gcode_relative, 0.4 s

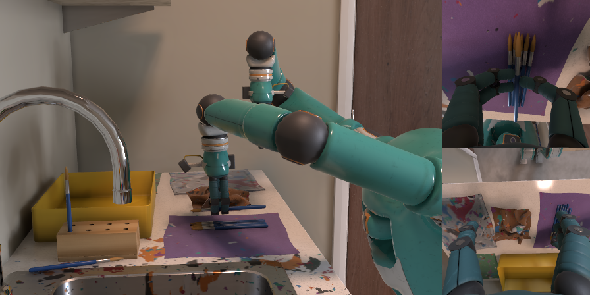R 387 -209 176, -1 0 -100, 0 100 0, 126, tips 0 -75 146, 12 74 147, -12 74 147. L 516 -28 37, -4 0 -100, 1 -100 0, 5, tips 0 13 130, 12 -10 131, -12 -10 130. Base. Camera 637 1159 412, -11 -98 -18, -99 11 -1

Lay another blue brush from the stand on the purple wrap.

T2 G91 G1 X-0.7 Y-0.4 Z-16.4 A-0.3 B0.3 C-0.2 S0.0
T2 M100 (thumb) 0.0 -1.5 -0.3
T2 M100 (middle) 0.0 1.6 -0.4
